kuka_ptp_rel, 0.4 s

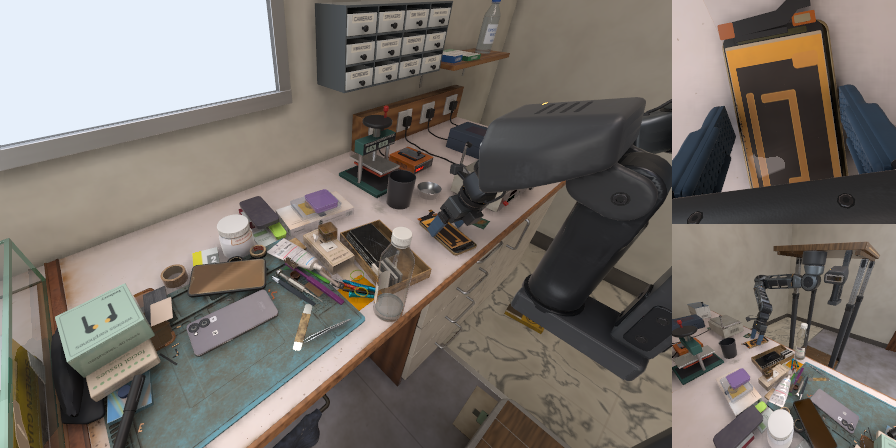R joints 80 86 -114 133 -132 69 77, 709 -144 27, 36 -9 -93, -24 -97 0, 78. Torso joints 259. Camera 415 495 540, 60 -51 -62, -64 -77 1

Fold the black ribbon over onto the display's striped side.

PTP_REL {A1 0.30, A2 2.08, A3 1.89, A4 0.13, A5 5.28, A6 -0.25, A7 -2.14}
GRIP(38.0)
